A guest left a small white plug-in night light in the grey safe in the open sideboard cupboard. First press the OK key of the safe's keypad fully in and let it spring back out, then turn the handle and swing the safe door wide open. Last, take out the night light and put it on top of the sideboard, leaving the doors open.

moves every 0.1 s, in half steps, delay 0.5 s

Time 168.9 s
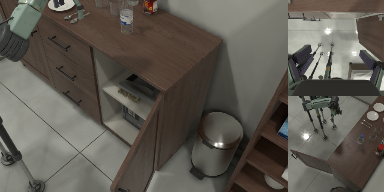C549 R429670510500600500574500433120e395651438

hold
R501508498499506496500
R506520492498516490497
R511536487495528481500
R516550481495538472497
R517562479494546469500
R519564477493548467497
R519568477493550465500e479504481
R519570479495550464496e484502487
R522578480496548462500e496508493
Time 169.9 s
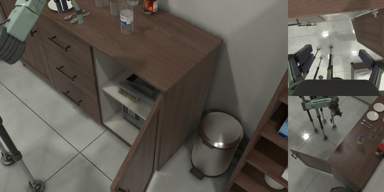C549 R431675508510599497563491423116e393651435

R522584480496546460494e508512500
R522590482498544459500
R525600485499542457491
R527610491499536457500
R526620495501528456488
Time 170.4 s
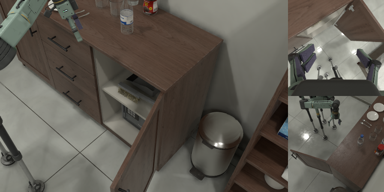C549 R436693502536591481518473405107e387652429

R526626506507514461500e557554531
R527628516508496467487e549568521
R529620524511476477500e523562502
R526606530511458487489e496548478
R523588531511446495500e471528460
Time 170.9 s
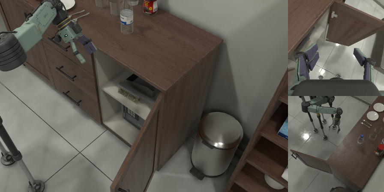C549 R443719498557573463472474407095e393656433

R518570530508438500492e454508450
R515552527507436504500e443488448
R514536523506434507495e438474452
R515526519504436507500e445466462
R514522515504436507496e454464475
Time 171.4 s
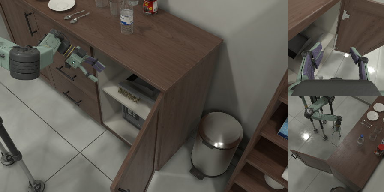C549 R450749504576561480483489402074e403671436

R514516513504438507500
R513510509504440507500
R510506506501452506500
R509504502501464504500
R507502502500478502500
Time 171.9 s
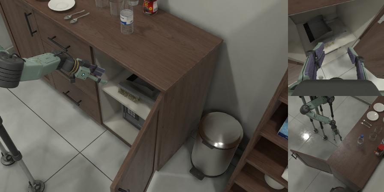C549 R453761511572564525537495407064e391669425

hold
R502500501500498500500
hold
hold
hold
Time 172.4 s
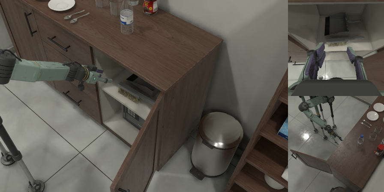C549 R455763513551567554573500431061e386662424

hold
R500502500
R500510500e498508500
R500518500e498516499
R500524500e498524500
R500528500e500528500
R500536500e500536500
R500542500e500542500
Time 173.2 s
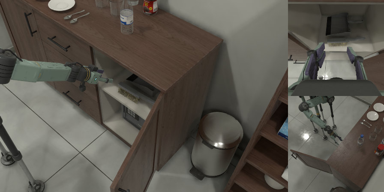C549 R456764513550567555574500433061e386662424

R500548500e500548500
R500554500e501554498
R500554500e501554498
R500550500e502550500
R500544500e500544500
